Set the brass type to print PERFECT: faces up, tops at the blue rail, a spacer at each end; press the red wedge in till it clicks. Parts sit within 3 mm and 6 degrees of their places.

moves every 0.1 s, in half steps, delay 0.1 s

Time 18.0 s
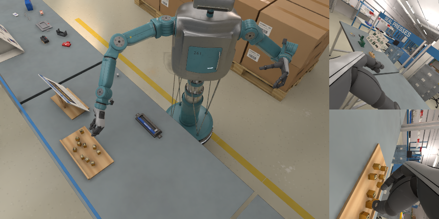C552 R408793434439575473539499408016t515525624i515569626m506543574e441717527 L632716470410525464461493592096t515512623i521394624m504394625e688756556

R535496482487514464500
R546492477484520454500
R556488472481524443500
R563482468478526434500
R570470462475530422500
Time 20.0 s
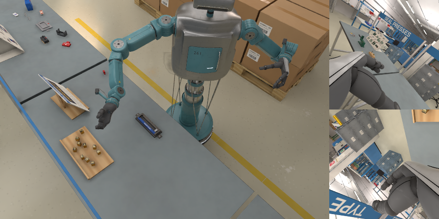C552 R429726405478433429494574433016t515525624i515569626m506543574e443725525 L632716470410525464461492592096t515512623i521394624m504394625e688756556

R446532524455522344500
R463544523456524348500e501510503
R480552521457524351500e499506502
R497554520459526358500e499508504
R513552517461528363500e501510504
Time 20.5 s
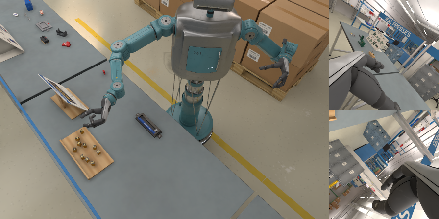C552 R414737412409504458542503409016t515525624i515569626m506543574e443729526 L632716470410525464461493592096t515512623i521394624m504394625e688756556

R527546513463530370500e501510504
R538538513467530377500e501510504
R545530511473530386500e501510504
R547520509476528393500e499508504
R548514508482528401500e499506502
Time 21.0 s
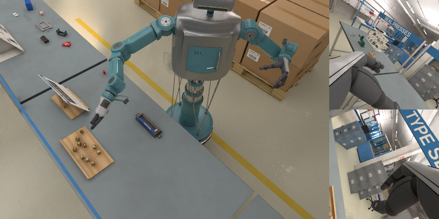C552 R423751417455581464484453413016t515525624i515569626m506543574e443731527 L632716470410525464461493592096t515512623i521394624m504394625e688756556

R544504506485526411500
R542498506489522420500
R540496507492520430500
R536492506495518439500
R530492506497514451500
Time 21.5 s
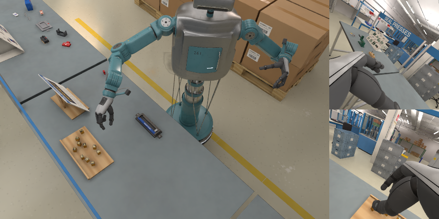C552 R437753418516588456435476428016t515525624i515569626m506543574e443733528 L632716470410525464461493592096t515512623i521394624m504394625e688756556

R522492505498512461500
R516494503499508470500e497496501
R510496501498506480500
R504498501499502491500
hold
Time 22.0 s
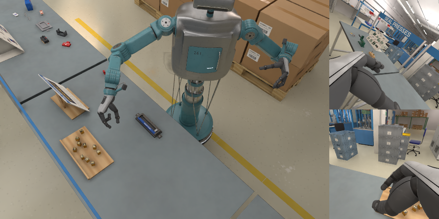C552 R443750419540578452424499435016t515525624i515569626m506543574e443734529 L632716470410525464461492592096t515512623i521394624m504394625e688756556

R500500500
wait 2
B502497500
B510488499
B520477499
B527470499
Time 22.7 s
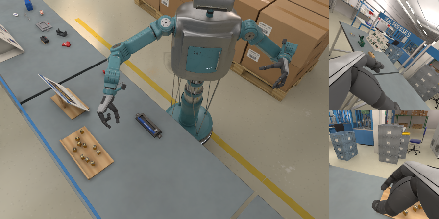C552 R442750418541578452424499435016t515525624i515569626m506543574e440734528 L631716469410524464461493592096t515512623i521394624m504394625e686756555

B527471499
B519479499
hold
hold
hold
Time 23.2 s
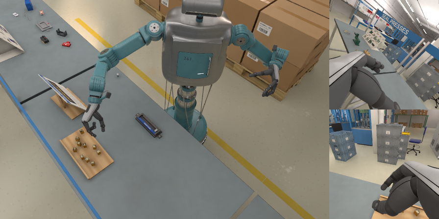C552 R427751407541578452424500435016t515525624i515569626m506543574e428734518 L616716457410525465462492592096t515512623i521394624m504394625e673756543

hold
hold
hold
hold
hold
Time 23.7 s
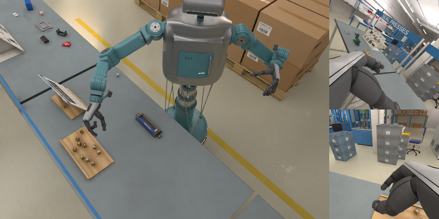C552 R429751408541578452424500435016t515525624i515569626m506543574e428734518 L618716458410525465462492592096t515512623i521394624m504394625e674756544

hold
R498502499502498501500
R496506501505494504500
R491514503511486512500
R484524505519478519500
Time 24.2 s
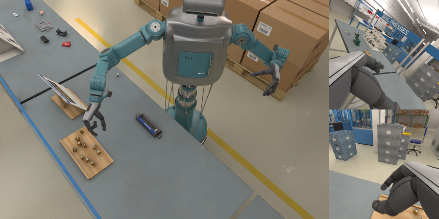C552 R428751408541579454425500434016t515525624i515569626m506543574e428734518 L618716458410524465462493592096t515512623i521394624m504394625e673756544

R477534507525470525500
R474540508527464532500
R474542508526460536500
R473542510523460537500
R475544511520462540500
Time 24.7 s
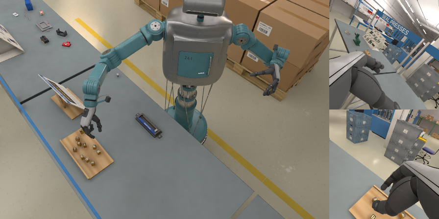C552 R422761411528594482446500416016t515525624i515569626m506543574e432730511 L618716458410525464462493592096t515512623i521394624m504394625e673756544

R477544513518462542500
R477544513515460543500
R477546513513460544500
R476548515508462545500
R478548516506462544500
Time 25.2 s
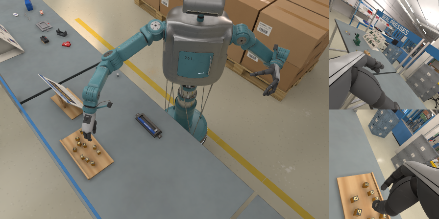C552 R414773415493600501480500402016t515525624i515569626m506543574e433731509 L618716458410525465462492592096t515512623i521394624m504394625e673756544

R477548518502462545500
R477548518500462544500
R477550520496462543500
R477550520494462542500
R479544520492466537500
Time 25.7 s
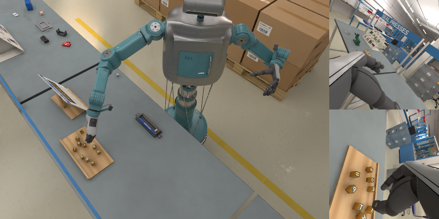C552 R407785419454589493515500401016t515525624i515569626m506543574e429736517 L618716458410525465462492592096t515512623i521394624m504394625e673756544

R482536517492472531500
R488524511494482519500
R494512504497490509500
hold
hold
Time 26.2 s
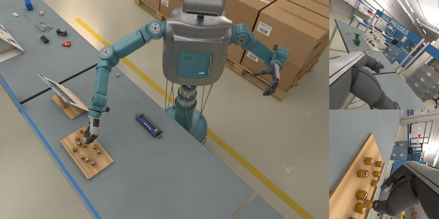C552 R402793422438575476536500407016t515525624i515569626m506543574e426739525 L618716458410525465462493592096t515512623i521394624m504394625e673756544

R494508498500500500500
R487518496
R482536492498498499500
R480548489
R485542493500498500500
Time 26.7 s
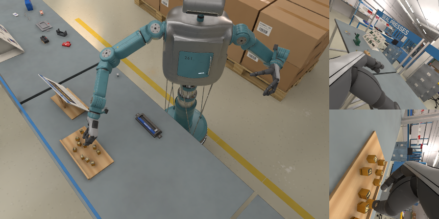C552 R399797421438574475537500407016t515525624i515569626m506543574e428740523 L618716458410525465462493592096t515512623i521394624m504394625e673756544

R494526498
R500510500
hold
R500500500
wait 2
R500502500t500504500i500494500
R500504500
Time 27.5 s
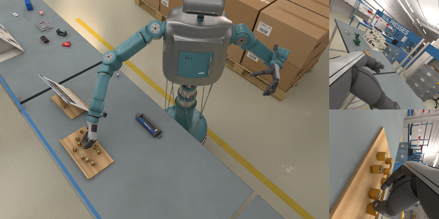C552 R398803420438574475538500408016t515525624i515569626m506543574e430742521 L618716458410525465462493592096t515512623i521394624m504394625e673756544

R500504500t500504500i500494500
R500504500t500504500i501494500
Ri501494500
Rt500503500i501494500
Rt500499500i500498499
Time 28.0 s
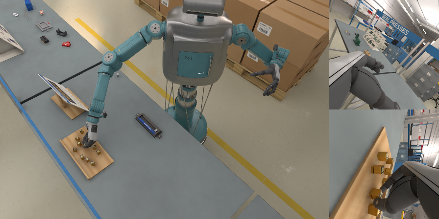C552 R398804420438574475538500408007t515530624i516561626m506544574e430743520 L618716458410525465462493592096t515512623i521394624m504394625e673756544

Rt500504499i500495498m500500499
Rt501506498i501493497m500500497
R500492500t501508498i501494498
R500478500m500500497
R500456500m500500497
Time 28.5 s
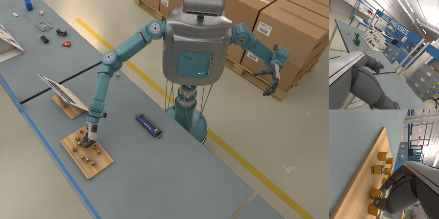C552 R398804420438574475538500408006t515530624i516559625m507544572e430743520 L618716458410525465462492592096t515512623i521394624m504394625e673756544

R500434500m500500497e479466514
R500438500m500500497e481466513
R499462502
R500486500m500500497
hold
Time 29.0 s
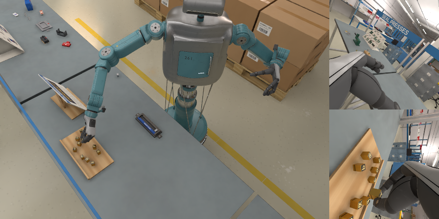C552 R398791420438574475538500408006t516530624i516559625m507544568e426736523 L618716458410524465462493592096t515512623i521394624m504394625e673756544

R500500500
Rm500501498
hold
B500501500
B499508496
B498520489
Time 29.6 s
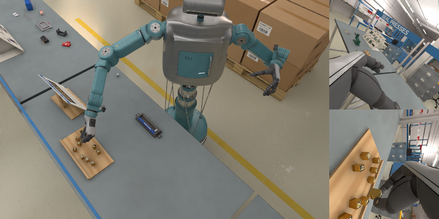C552 R398791420438574475538500407007t516530624i516559625m507545565e426736523 L618716458410525465462493592096t515512623i521394624m504394625e674756544

B497533482
B497545476
B497554471
B496558469
B496559468
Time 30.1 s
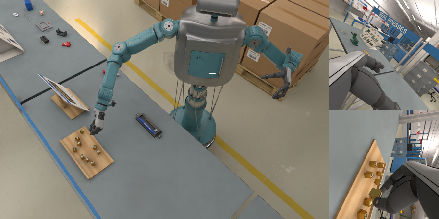C552 R409791435436574480530500405007t516530624i516559625m507545565e443736533 L631716453407525472470493595096t515512623i521394624m504394625e691756535

B497556469
B497550473
B497540478
B498529484
B499515492
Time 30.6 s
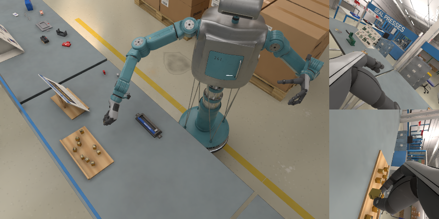C552 R424790450434574487520500402007t516530624i516559625m507545565e469736545 L647716445405524482480492598096t515512623i521394624m504394625e716756520

hold
hold
hold
hold
hold
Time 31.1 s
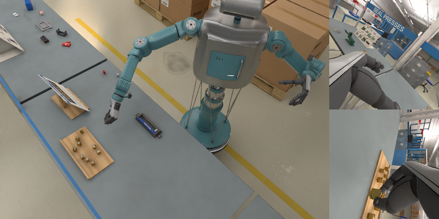C552 R424791451434574487519500402007t516530624i516559625m507545565e473736546 L648716445405525483481493598096t515512623i521394624m504394625e719756518

hold
hold
hold
hold
R509500499500504500500
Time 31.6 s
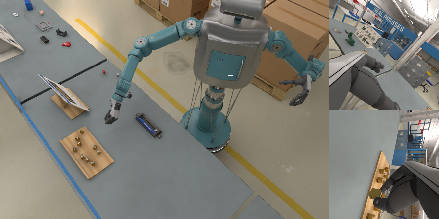C552 R425791451434574487519500402007t516530624i516559625m507545565e473736546 L648716445405525483481492598096t515512623i521394624m504394625e719756518

R522500499500508500500
R552502496502522501500
R583500492502536501500
R609500488500548500500
R622498488498556499500
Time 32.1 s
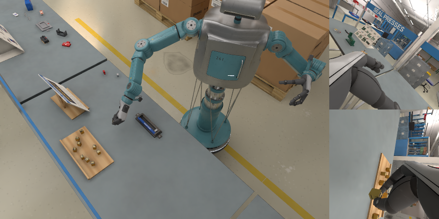C552 R438791450433574501500501400007t516530624i516559625m507545565e474740546 L648716445405525483481493598096t515512623i521394624m504394625e720756518

R630498488497560501500
R633498487499560502500
R633498487502560501500e580532398
R630500488502560501500e591520397
R617504490502554501500
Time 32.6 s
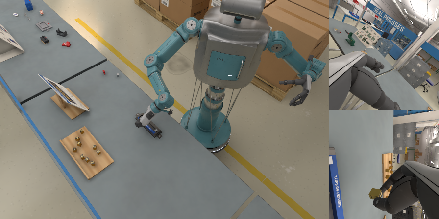C552 R472790449443575534449499414007t516530624i516559625m507545565e489751526 L648716445405525483481492598096t515512623i521394624m504394625e720756518

R600510491502544501500
R567528495502530501500
R535542497500516500500
R513540500
R504526501
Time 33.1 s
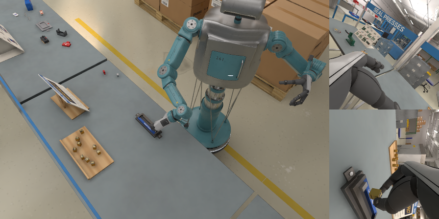C552 R491797448455574549426499433007t516530624i516559625m507545565e509755511 L648716445405525483481492598096t515512623i521394624m504394625e720756518

R500512500501500498500
hold
hold
R500500500
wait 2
R501502498
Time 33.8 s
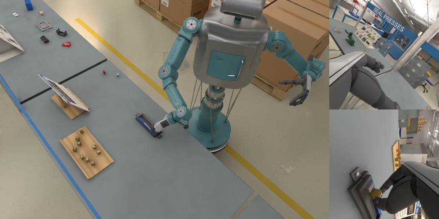C552 R491799448455575550426500433007t516530624i516559625m507545565e510756511 L648716445405525483481492598096t515512623i521394624m504394625e720756518

R501502496
R501502496
R501502498
R502504501
R503506499
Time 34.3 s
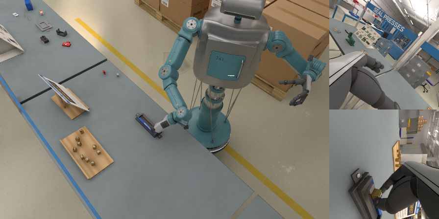C552 R491800448455575550426500433007t516530624i516559625m507545565e511756510 L648716445405525483481492598096t515512623i521394624m504394625e720756518

R503508499
R503510497
R503510497
R503508497
R501504498
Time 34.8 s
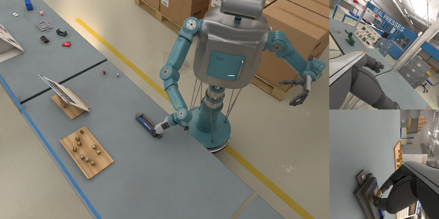C552 R492802447455574550426500433007t516530624i516559625m507545565e512756510 L648716445405525483481492598096t515512623i521394624m504394625e720756518

R500502500
hold
hold
Rt500505499i500496499
R500500500499502497500t500502500i500499500
Rt500499500i500501500
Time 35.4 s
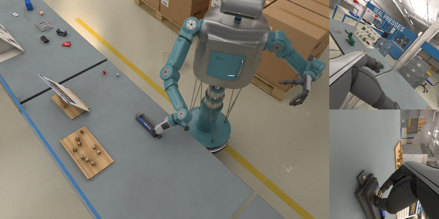C552 R492803447455575550426500433007t515530624i516559625m507545565e513756510 L648716445405525483481493598096t515512623i521394624m504394625e720756518

R500500500497500497500t500498500i500501500
R500498500t500498500i500502500
R499494502500500500500t501497500i500502500
R500486500503500503500t500495500i499507500m500500501
R501474498503500503500t500496500i500507500m500498504
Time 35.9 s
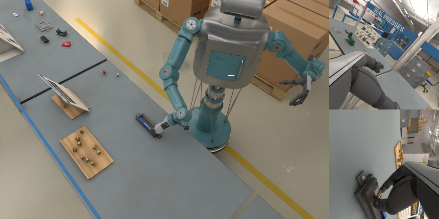C552 R492802447457576549425501433010t515528624i516562626m507545565e512756510 L648716445405525483481493598096t515512623i521394624m504394625e720756518

R501452498t500498500m500499503
R500438500i500503500m500498505
R500454500m500498504
R499478502502500501500m499500506
hold
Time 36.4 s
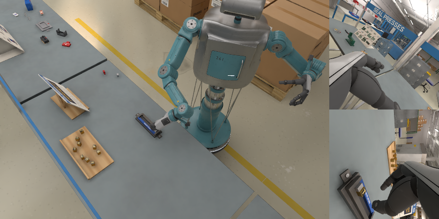C552 R492791447456575549426500433016t515524624i515569626m507543570e510753509 L648716445405524483481493598096t515512623i521394624m504394625e720756518

Rm500501502
Rm500501501
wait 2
B501497500
B505490500
B510479500
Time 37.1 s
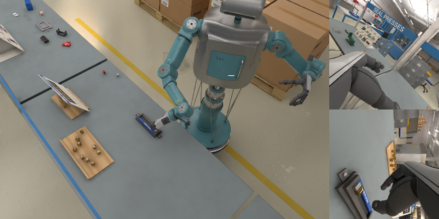C552 R492790447456574550426500433017t515524624i515569626m506544574e509753509 L648716445405524483481492598096t515512623i521394624m504394625e719756518

B515468500
B520459500
R496502499 B523452500
B525447500
B527444501
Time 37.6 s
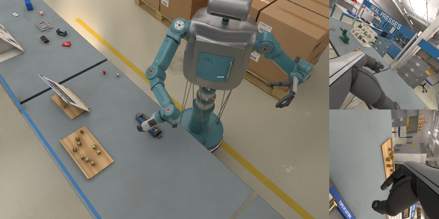C552 R472790443456574550426500433017t515524624i515569626m506544574e489753505 L628716441405524483481492598096t515512623i521394624m504394625e699756514

B527443501
B527444500
B525448500
B522453500
B518460500
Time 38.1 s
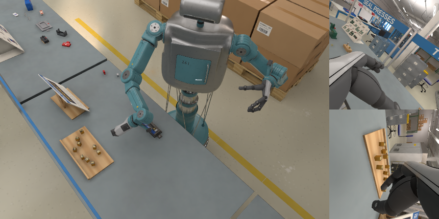C552 R438791435456574550426501433017t515524624i515569626m506544574e456753497 L594716433405525483480493598096t515512623i521394624m504394625e666756507

B515470500
B510480500
B504491500
hold
hold
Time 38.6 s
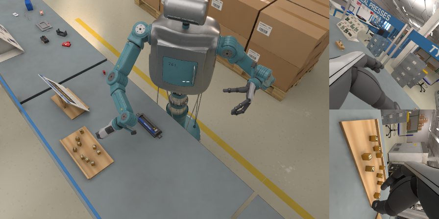C552 R422791432456574550426501433017t515524624i515569626m506544574e440753494 L577716430405525483480492598096t515512623i521394624m504394625e649756504

hold
hold
hold
hold
hold
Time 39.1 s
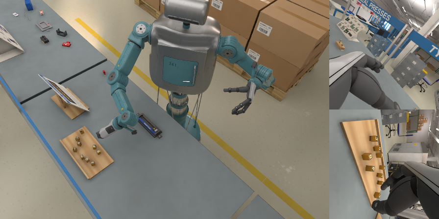C552 R423791432456574550426501433017t515524624i515569626m506544574e440753494 L578716430405525483480492598096t515512623i521394624m504394625e650756504

hold
R496500501499502497500
R493500502494506494500
R482500504485512489500
R468500506475520481500
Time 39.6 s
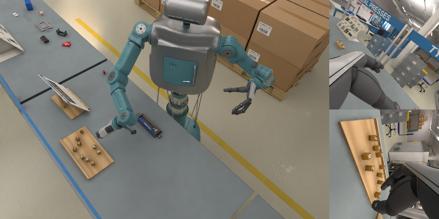C552 R422791432458576549424501435017t515524624i515569626m506544574e439753494 L578716430405524483480492598096t515512623i521394624m504394625e650756504

R457500509466528476500
R451502513458532473500
R451502515455532477500
R451502515453532478500
R451504515452534480500
